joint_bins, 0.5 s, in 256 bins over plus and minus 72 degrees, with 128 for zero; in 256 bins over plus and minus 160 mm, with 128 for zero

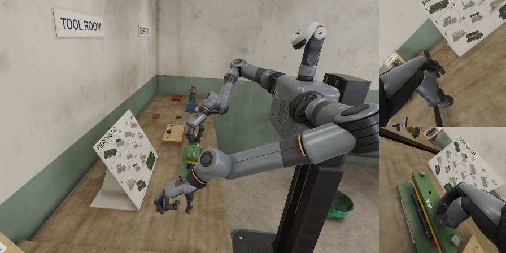R joints 84 73 -105 132 39 -35 66, 493 -64 141, 0 3 -100, 78 63 2, 22, tips 16 27 123, 25 66 124, 6 66 124, -14 43 56. L joints 29 104 -61 120 46 -28 62, 520 420 113, 0 1 -100, -100 -4 0, 65, tips 17 -6 123, 27 -87 125, 6 -87 125, -13 -40 66. Torso joints 688. Base. Camera 451 976 633, 7 -92 -38, -99 -10 6

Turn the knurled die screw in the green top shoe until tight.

158 121 109 117 223 158 14 64 128 126 128 128 128 128 128 129 128 128 128 128 128 128 128 128 128 128 128 173 128 128 128 128 128 128 128 128 128 128 128 128 128 128 128 128
